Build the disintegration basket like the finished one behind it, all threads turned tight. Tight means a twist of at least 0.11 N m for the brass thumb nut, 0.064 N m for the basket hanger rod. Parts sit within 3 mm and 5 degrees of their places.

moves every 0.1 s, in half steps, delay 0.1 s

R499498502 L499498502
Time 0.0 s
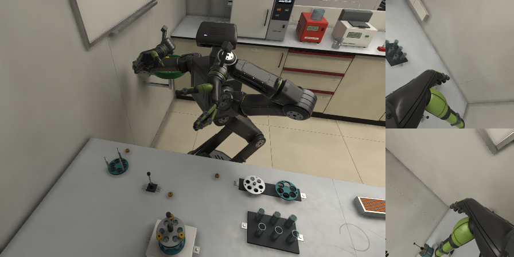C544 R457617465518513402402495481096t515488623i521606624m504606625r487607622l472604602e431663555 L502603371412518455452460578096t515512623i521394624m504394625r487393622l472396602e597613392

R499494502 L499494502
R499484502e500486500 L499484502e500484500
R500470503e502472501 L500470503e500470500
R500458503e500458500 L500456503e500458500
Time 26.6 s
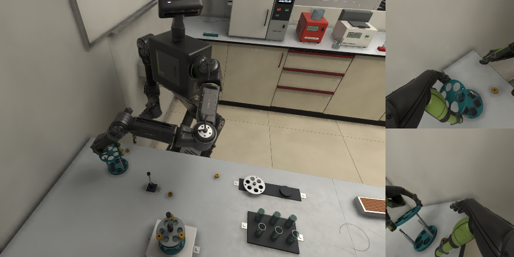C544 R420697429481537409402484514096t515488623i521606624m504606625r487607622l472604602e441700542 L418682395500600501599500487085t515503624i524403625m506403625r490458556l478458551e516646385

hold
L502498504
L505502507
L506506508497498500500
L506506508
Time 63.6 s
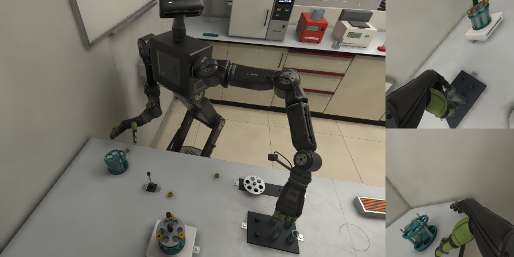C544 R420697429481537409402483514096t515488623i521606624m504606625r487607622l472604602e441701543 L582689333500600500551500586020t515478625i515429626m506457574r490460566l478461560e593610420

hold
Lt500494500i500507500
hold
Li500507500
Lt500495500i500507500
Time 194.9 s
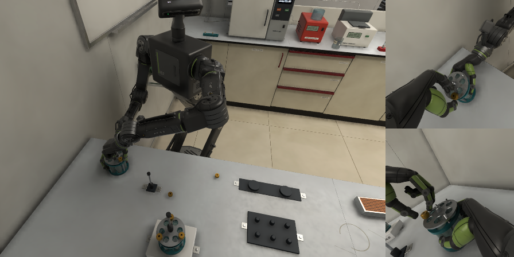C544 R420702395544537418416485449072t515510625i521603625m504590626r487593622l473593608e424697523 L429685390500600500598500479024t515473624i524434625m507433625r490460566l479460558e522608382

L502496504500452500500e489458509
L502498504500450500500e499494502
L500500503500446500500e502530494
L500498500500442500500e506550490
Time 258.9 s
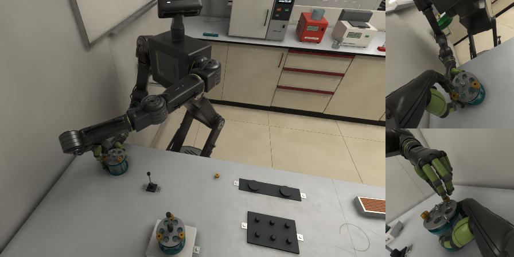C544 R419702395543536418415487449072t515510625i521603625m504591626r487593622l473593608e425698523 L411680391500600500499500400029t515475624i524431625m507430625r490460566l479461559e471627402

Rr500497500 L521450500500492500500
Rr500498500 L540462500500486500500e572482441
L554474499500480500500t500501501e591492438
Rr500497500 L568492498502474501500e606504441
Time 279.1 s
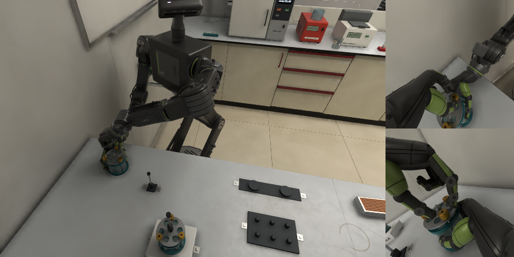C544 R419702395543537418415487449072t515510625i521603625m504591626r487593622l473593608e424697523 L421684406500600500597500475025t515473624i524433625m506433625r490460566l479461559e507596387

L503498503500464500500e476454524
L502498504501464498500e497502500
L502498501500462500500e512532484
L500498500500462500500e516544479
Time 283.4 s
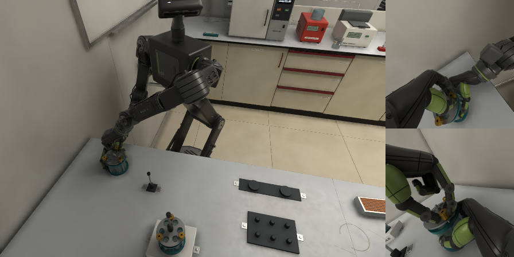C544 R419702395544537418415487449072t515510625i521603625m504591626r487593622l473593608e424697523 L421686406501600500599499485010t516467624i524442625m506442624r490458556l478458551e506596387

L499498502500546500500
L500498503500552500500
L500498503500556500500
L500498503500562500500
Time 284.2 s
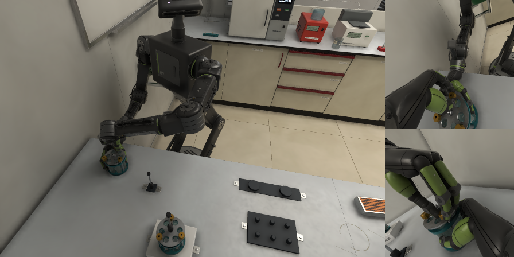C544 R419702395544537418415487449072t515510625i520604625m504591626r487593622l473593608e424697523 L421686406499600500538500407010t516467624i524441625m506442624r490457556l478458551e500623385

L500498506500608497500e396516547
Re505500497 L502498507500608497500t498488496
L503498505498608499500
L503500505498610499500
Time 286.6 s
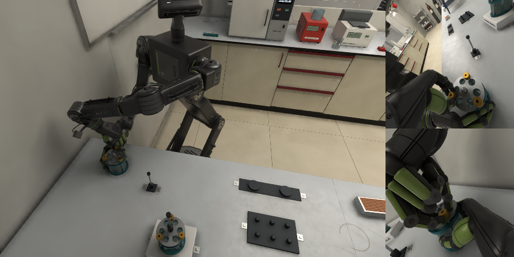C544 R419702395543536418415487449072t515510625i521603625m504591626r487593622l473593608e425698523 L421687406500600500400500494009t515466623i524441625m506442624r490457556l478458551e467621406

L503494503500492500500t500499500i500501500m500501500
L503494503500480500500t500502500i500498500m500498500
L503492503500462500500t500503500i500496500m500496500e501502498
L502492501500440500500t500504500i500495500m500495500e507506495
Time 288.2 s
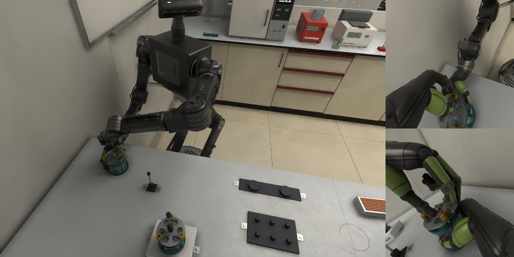C544 R420702395543537418415487449072t515510625i521603625m504591626r487593622l473593608e425697523 L421684406500600500583500443024t515473624i524434625m507433625r490459566l478461558e511614382

L499500504500446500500l501500501
L500498503500448500500e482416521
L500498503500452500500
L502496504500456500500e471432528
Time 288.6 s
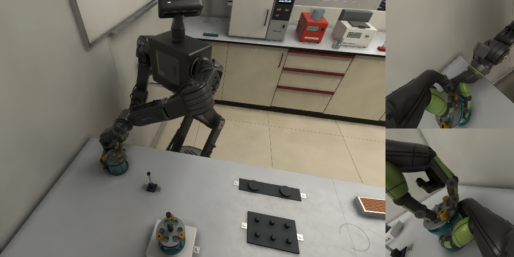C544 R420702395543537418415487449072t515510625i521603625m504591626r487593622l473593608e424698523 L421685406500600500598500479024t515473624i524434625m507433625r490459566l479461559e508597386

L502498504501460498500e488476511
L502498504501462498500e507516492
L502500501500460500500e514540483
L500498500499458502500e513548482
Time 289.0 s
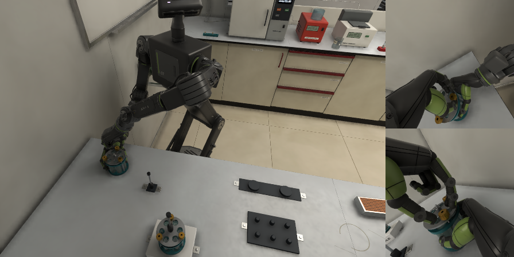C544 R419702395543537418415487449072t515510625i521603625m504591626r487593622l473593608e425698523 L422685406501600500600499509024t515473624i524434625m507433625r490459566l479461559e508598386

L500498500500440500500e499550486
L500496500500416500500
L500498503500402500500
L499500504500392500500e418510524
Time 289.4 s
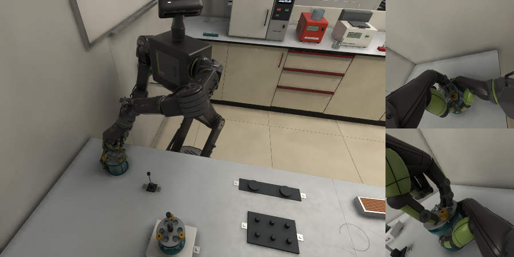C544 R419702395543537418415487449072t515510625i521603625m504591626r487593622l473593608e424697523 L422685405500600501579499562024t515473624i524434625m507433625r490459566l479461559e503607385

L500502503500388500500
L500502503500386500500e405516542
L505502504498394499500
L506504505500414497500m499499501
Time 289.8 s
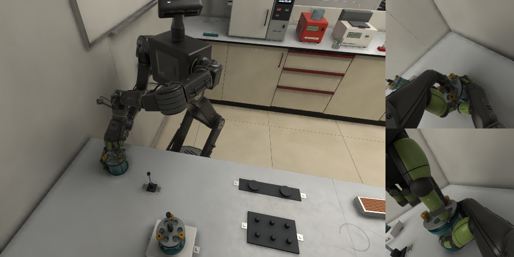C544 R419702395543536418415487449072t515510625i521603625m504591626r487593622l473593608e425698523 L422685405499600500508500600024t515473624i524434625m507434625r490459566l479461559e484610393

L503504503501438498500e455514527
L502506501501460498500
L502504501500478500500e484498512
L503502503500490500500
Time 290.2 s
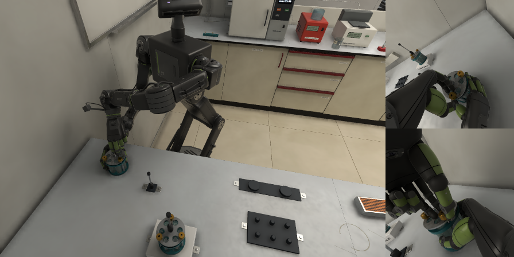C544 R419702395543537418415487449072t515510625i521603625m504591626r487593622l473593608e425698523 L422687405500600500474500596025t515473624i524434625m506433626r490459566l479461559e478612397

hold
hold
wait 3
L499498502
hold
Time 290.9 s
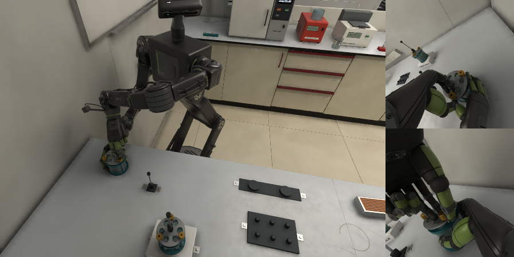C544 R419702395543537418415487449072t515510625i521603625m504591626r487593622l473593608e425698523 L422687406500600500473500596025t515473624i524434625m506433626r490459566l479461559e478611397

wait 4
L502496501t500499500i500502500m500503499
Lt500496500i500504500m500505499
L502496501498502499500m500505500
Li499504500m500504500
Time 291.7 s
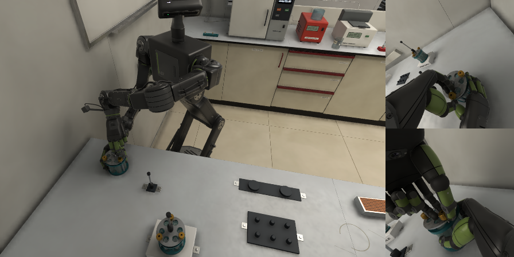C544 R419702395543537418415487449072t515510625i521603625m504591626r487593622l473593608e425698523 L422686406500600500473500596020t515471624i524436625m506436625r490459566l479461559e477611397

L502498501500504500500t500497500i499504500m500504500
L502498501500508500500i500504500m501504500
L502498501499520502500t500497500i500503500
L500498503499536502500t500498500i500501500m500500499
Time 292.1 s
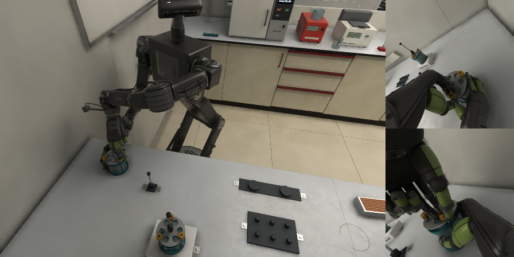C544 R419702395543537418415487449072t515510625i521603625m504591626r487593622l473593608e425698523 L422686405501600500478500598013t515469624i524440626m506441625r490459566l479461559e479611397

L500498503500554500500t501493498i499503499m499502499r500500498l500500499
L502498501500572500500t501489497i499505498m499504498r500500497l500500497
L500496500500590500500t501493498i499504499m500503499e563478467
L500496500500600500500t500492498i499505499m500504499r500500497l501500497
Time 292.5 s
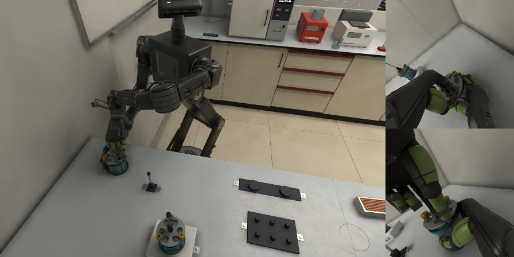C544 R419702395543537418415487449072t515510625i521603625m504591626r487593622l473593608e424698523 L422686406500600500524500597010t516467624i524441625m506441625r490459564l479461557e488607391

L499496502500606500500t500491497r500500497l501499498e583486466
L500498503500604500500t500489497i499506498m500505498l501499498
L500498503500598500500t500487496r499500497l500500498e567488481
L500498503500592500500m500505498l500500498
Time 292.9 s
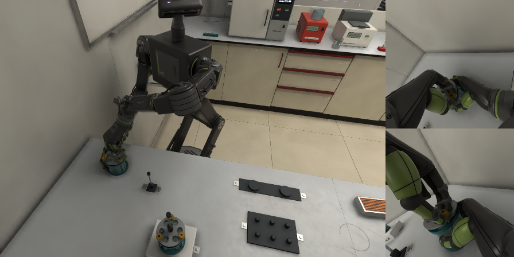C544 R419702395544537418415487449072t515510625i521603625m504591626r487593622l473593608e424697523 L422687406501600500586499552010t516467624i523442625m506442625r491459561l479460555e505604385

L499498504502576501500i499506498r500500497l500500498e521468503
L499496504502556501500r500499497l500499498
L499496504500544500500e488464514
L497498503499540502500
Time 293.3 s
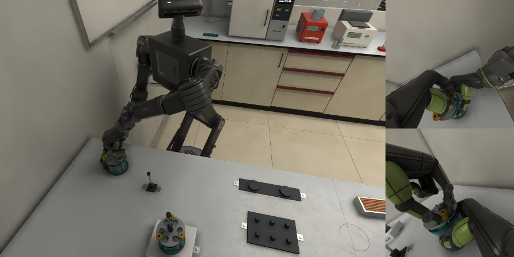C544 R419702395543537418415487449072t515510625i521603625m504591626r487593622l473593608e424697523 L422687406501600500600499503010t515467624i523442625m506442625r490459558l479460552e507597387

L497496503499540502500e500510497
L497496503499542502500r500499499l500499499e521556479
L497498503500548500500e531592471
L500498503500554500500
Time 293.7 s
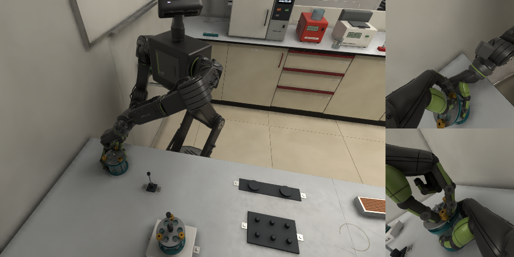C544 R419702395544537418415487449072t515510625i521603625m504591626r487593622l473593608e424697523 L421687406500600499596499472010t515467624i523442625m506443625r490458557l478459551e510606383

L502498501500556500500
L500498503500564500500
L500498503500580500500e461554506
L500498503500590500500
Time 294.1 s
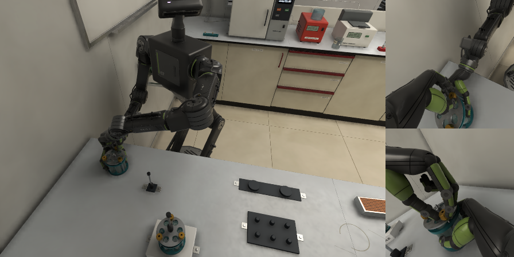C544 R419702395544537418415487449072t515510625i521604625m504591626r487593622l473593608e424697523 L421687406500600499573500432010t516467624i524442625m506443625r490458556l478458551e507620383

L500498506501600498500
L500498506500606497500t498487496r499499499e399522537
Re504500498 L500498506498608499500
L502498507498608499500
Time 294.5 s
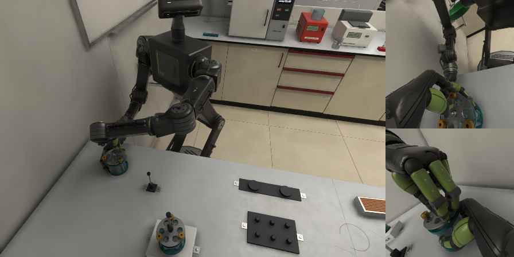C544 R419702395544536418415487449072t515510625i521604625m504591626r487593622l473593608e424698523 L421687406500600500507500400010t516467624i524442625m506443625r490457556l478458551e489625389

L502500504498608499500
L503500505500610497500
L503498505498610496500e426494563
L505498504497606497500
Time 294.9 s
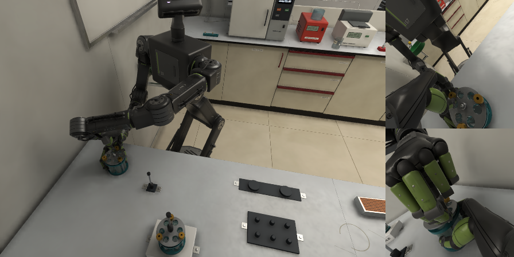C544 R419702395544537418415487449072t515510625i521603625m504591626r487593622l473593608e424697523 L421687406499600501433500426010t516467624i524442625m506442625r489457556l478458551e471625402

L503498503498592499500
L503498503498576499500e480490520
L503498503497558497500
L503498503497540497500
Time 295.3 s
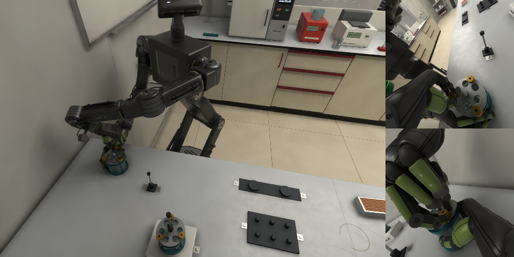C544 R419702395544536418415487449072t515510625i521603625m504591626r487593622l473593608e424698523 L421686406499600500402499481010t515466624i524441625m506442625r489457556l478458551e467622406

L504498501498520499500
hold
hold
hold
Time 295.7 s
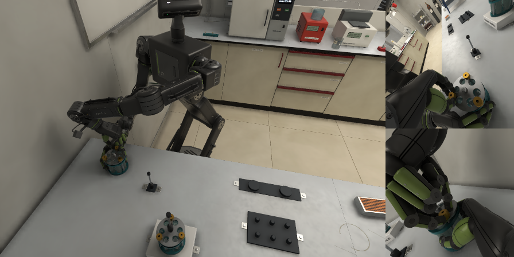C544 R419702395543536418415487449072t515510625i521603625m504591626r487593622l473593608e424698523 L421686406500600500400500494010t515466624i524441625m506442625r489457556l478458551e467622406

hold
hold
L504498501
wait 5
Rm499491499 L504496501500494500500t499491497i499505498m500503499
L503494503500484500500t500497499i500502499m500501499
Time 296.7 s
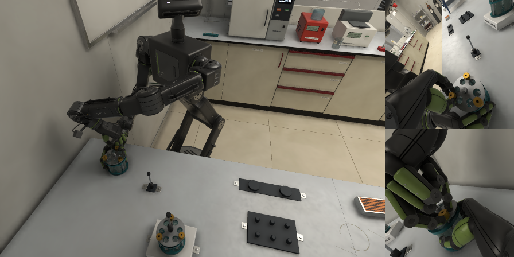C544 R419702395543537418415487449072t515510625i521603625m504591626r487593622l473593608e425698523 L421686406500600500400500492010t515467624i524442625m506442625r489457556l478458551e467622406

L503492503500466500500t500501500i500499500m500499500e500500500
Rt501525497 L503492503500448500500t500503500i500496500m500497500e503504497
L503492503500422500500t500504500i500495500m500495500e515508486
L503494503502398501500t501506500i500492500m500493500r500502504l500501504
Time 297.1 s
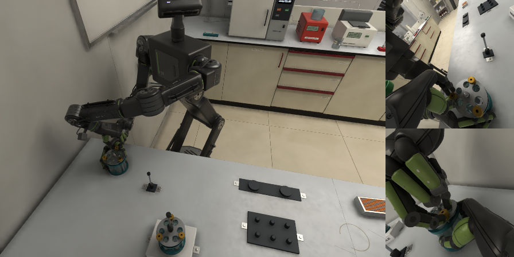C544 R419702395543537418415487449072t515510625i521603625m504591626r487593622l473593608e425698523 L421685406501600499411500453017t514470624i524438625m506439625r489457556l478458551e469623404

Rt500525497 L503494500502390501500t501505500i500495500r500501504l500501503
L503496500500388500500t501502500r500502507l501502506e571504445
L502496501500386500500l500501503
L500496500500386503500t500499500r500500504l500500503
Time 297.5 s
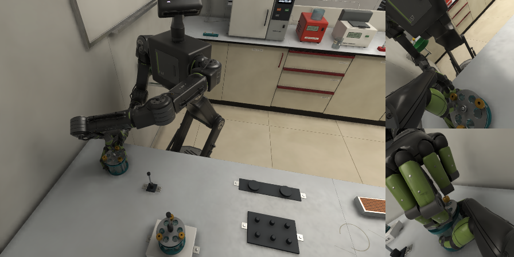C544 R419702395543537418415487449072t515510625i521603625m504591626r487593622l473593608e425697523 L421685406501600499476499403026t515474624i524433625m506434625r490460562l478460556e483624393

L502498501500386503500r500500502l500500502e605492446
L502496501500386503500m501500500r500500502
L502496501500392503500
L502494501500400503500r500500502l501500501e572462481
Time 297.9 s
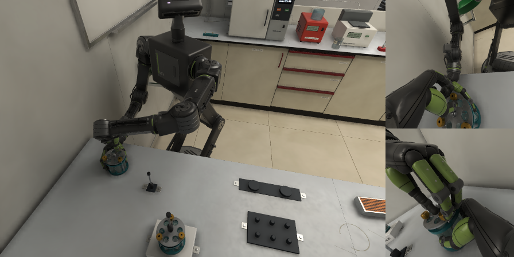C544 R419702395543537418415487449072t515510625i521603625m504591626r487593622l473593608e424698523 L421685406501600499556499417025t515474624i524433625m506434625r490460565l478460558e505621383

L500496503500414503500
L500496503500434503500l501500501e524448500
L500500503502446501500
L500496503500448500500e490426515
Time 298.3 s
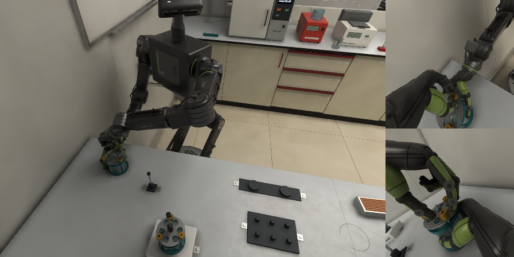C544 R419702395543537418415487449072t515510625i521603625m504591626r487593622l473593608e424698523 L421685406500600500591500459025t515474624i524433625m507434625r490459566l479461559e512610382

L499496504500448500500
L500498503500454500500e475434523
L502498504500458500500e492478509
L502498504500458500500e505516494
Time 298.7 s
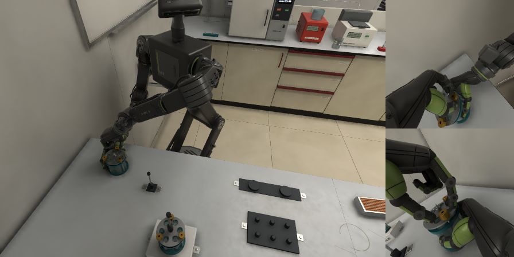C544 R419702395543536418415487449072t515510625i521603625m504591626r487593622l473593608e425697523 L422685406501600500600499493025t515474624i524433625m507434625r490459566l479461559e508597386

L502498501500456500500e509538487
L500498500500454500500e507548485
L500498500502436501500
L500498503502416501500
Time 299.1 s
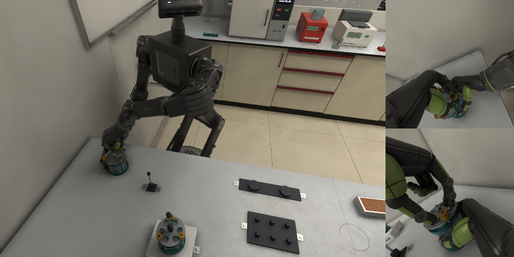C544 R419702395543537418415487449072t515510625i521603625m504591626r487593622l473593608e425697523 L422685405501600500595499531025t515474624i524433625m507434625r490459566l479461559e509606384

Rt499525497 L500498503500402500500e437512514
L500500503500392500500
L499500504500388500500e407512533
L500502503498386499500
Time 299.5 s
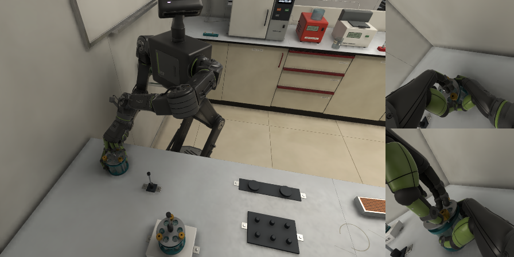C544 R419702395543537418415487449072t515510625i521603625m504591626r487593622l473593608e425698523 L422685405499600501545500589025t515474624i524433625m507434625r490459566l479461559e493609388

L502502504500398497500e416520541
L505504504500418497500
L503504503500440500500
Rm500491499 L503506503500460500500
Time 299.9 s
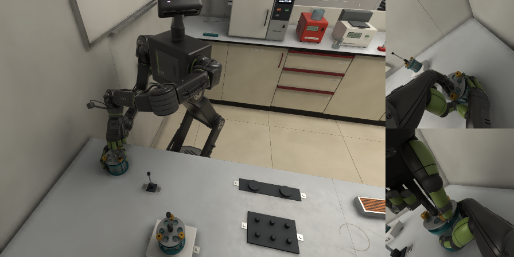C544 R419702395543536418415487449072t515510625i521603625m504591626r487593622l473593608e425697523 L422686405500600500483500598025t515474624i524433625m507434625r490459566l479461559e480613395

L503504503500478500500
hold
hold
hold
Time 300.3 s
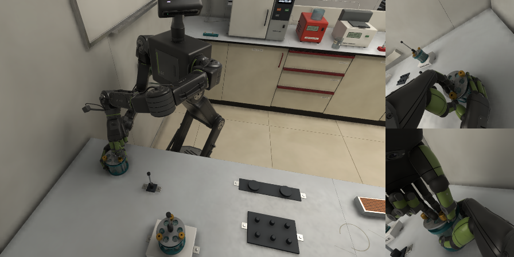C544 R419702395543537418415487449072t515510625i521603625m504591626r487593622l473593608e425697523 L422686405500600500473500596025t515474624i524433625m507434625r490459566l479461559e479615396

hold
hold
L499498502
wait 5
L500498503501500498500t500496500i500504500m500504500
Lt500490500
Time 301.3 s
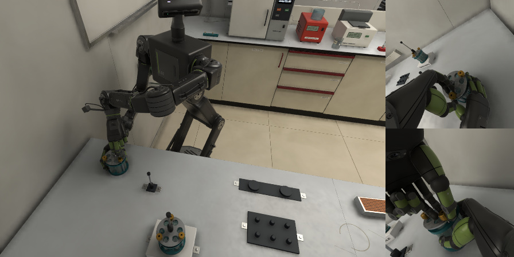C544 R419702395543537418415487449072t515510625i521603625m504591626r487593622l473593608e425697523 L422686405500600500473500596025t515474624i524433625m507434625r490459566l479461559e478615396

Lt500496500i500505500m500504500
Lt500496500i500505500m500504500
L502498501500504500500t500501500i500505500m500504500
L502498501500510500500t500499500i500501500m499500500
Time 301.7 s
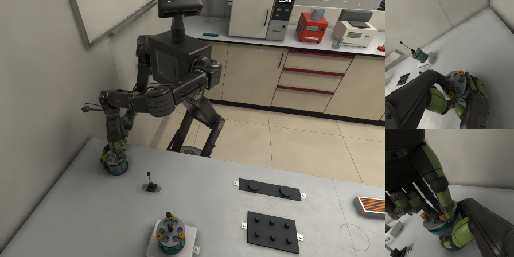C544 R419702395543537418415487449072t515510625i521603625m504591626r487593622l473593608e425697523 L422686406501600500474500596014t515468624i524439626m507439625r490459566l479461559e478615396

L500498503500520500500t501491498i499503499m499502499r500500498l500500499
L500498503500534500500t502483494i498506497m499505497r500500497l500500497e516486490
L502498501499552502500t502480492i498510496m500509496
L500496500499568502500t501482493r500500497
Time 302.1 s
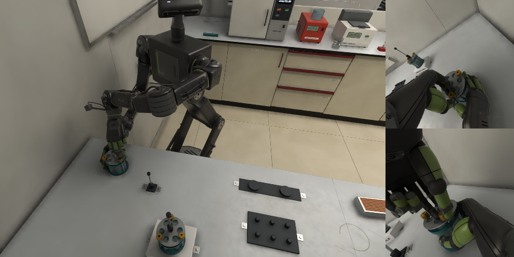C544 R419702395543537418415487449072t515510625i521603625m504591626r487593622l473593608e425697523 L421687406501600501494500600010t516465624i523440625m506440624r490459564l478460557e482612394

L500496500500586500500t501482493i498511496m500509496r500500497l501499498e563478467
L500496500500598500500i498510497l501499498
L500496500502602501500t500483494i499508497m500508497r500500497l501499498e581486467
L499496502502602501500t500481493i499509497l500500498
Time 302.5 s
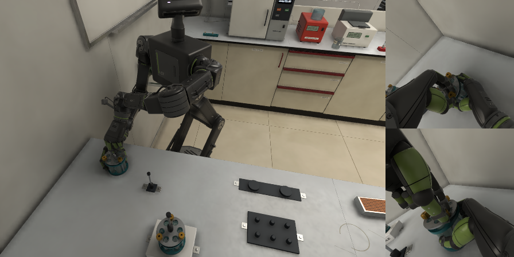C544 R419702395544537418415487449072t515510625i521604625m504591626r487593622l473593608e424697523 L422687406501600500557499582009t516465624i523441625m506441624r490460561l479460555e497609387

L499496502499598502500r500499497l500500498e571490479
L499496502499594502500m500509496l500500498
L497496503502578501500r500499497l500499498e527470500
L497496503502556501500
